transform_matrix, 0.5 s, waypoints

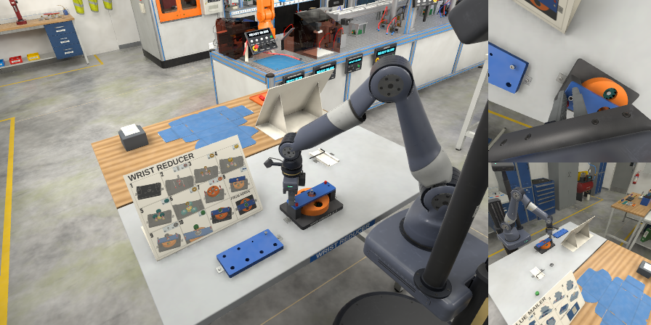R 394 278 83, 0 -1 -100, 74 -67 1, 14. Base. Camera -297 797 834, 74 -37 -56, -49 -87 -8
matrix: 0.669 0.743 0.001 0.394 0.743 -0.669 -0.010 0.278 -0.007 0.008 -1.000 0.083; gripper: 0.014
base: 0.000 0.000 0.000

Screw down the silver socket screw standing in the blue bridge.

matrix: 0.861 0.509 0.002 0.395 0.509 -0.861 -0.010 0.277 -0.003 0.010 -1.000 0.084; gripper: 0.000
